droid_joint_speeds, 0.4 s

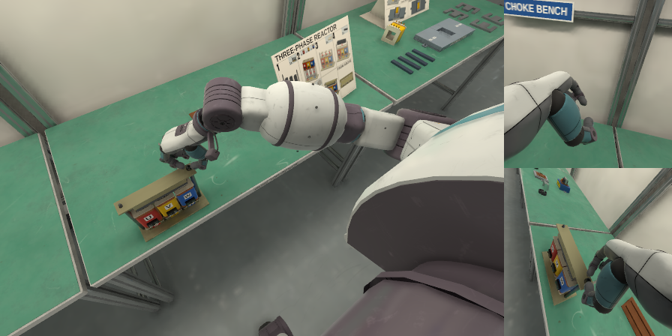R joints 43 50 -44 127 48 -68 14, 538 -117 935, 0 0 -100, 72 70 0, 5, tips 23 40 134, 28 75 136, 9 56 86. L joints 100 83 -98 103 36 -14 99, 758 480 1145, 52 -52 -67, -84 -43 -32, 18, tips 24 -31 134, 25 -86 135, 8 -54 93. Torso joints 536. Base. Camera 128 -41 1500, 45 -32 -83, -58 -82 0

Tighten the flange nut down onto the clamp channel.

[0.00, 0.00, 0.00, 0.00, 0.00, 0.00, 0.00, 1.00, -0.008, 0.023, -0.003, 0.010, -0.021, -0.002, 0.000, 0.000, 0.000, 0.00, 0.00, 0.00, 0.00, 0.00, 0.00, 0.00, 0.84, 0.000, 0.000, 0.000, 0.000, 0.000, 0.000, 0.000, 0.000, 0.000, 0.000, 0.000, 0.000, 0.000]
